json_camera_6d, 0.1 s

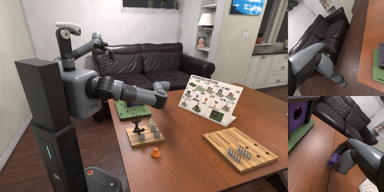R 139 46 1409, -1 88 47, -6 -47 88, 30, tips 16 24 123, 26 70 125, 6 70 124, -13 40 59. L -306 -308 1388, -1 91 42, -46 37 -81, 96, tips 17 13 122, 29 -106 123, 6 -107 125, -18 -107 121. Base. Camera 673, 1 -91 -42
{"right": {"position": [0.139, 0.046, 1.409], "rotation": [-0.998, 0.024, -0.060, -0.064, -0.468, 0.881], "gripper": 0.030, "thumb": [0.016, 0.024, 0.123], "index": [0.026, 0.070, 0.125], "middle": [0.006, 0.070, 0.124], "ring": [-0.013, 0.040, 0.059]}, "left": {"position": [-0.306, -0.308, 1.388], "rotation": [0.885, 0.199, -0.420, -0.465, 0.366, -0.806], "gripper": 0.096, "thumb": [0.017, 0.013, 0.122], "index": [0.029, -0.106, 0.123], "middle": [0.006, -0.107, 0.125], "ring": [-0.018, -0.107, 0.121]}, "base": [0.000, 0.000, 0.000]}

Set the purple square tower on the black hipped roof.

{"right": {"position": [0.139, 0.029, 1.401], "rotation": [-0.998, 0.026, -0.063, -0.068, -0.469, 0.881], "gripper": 0.015, "thumb": [0.021, 0.059, 0.110], "index": [0.024, 0.052, 0.119], "middle": [0.006, 0.053, 0.117], "ring": [-0.013, 0.041, 0.057]}, "left": {"position": [-0.306, -0.308, 1.388], "rotation": [0.885, 0.199, -0.420, -0.465, 0.366, -0.806], "gripper": 0.096, "thumb": [0.017, 0.013, 0.122], "index": [0.029, -0.106, 0.123], "middle": [0.006, -0.107, 0.125], "ring": [-0.018, -0.107, 0.121]}, "base": [0.000, 0.000, 0.000]}
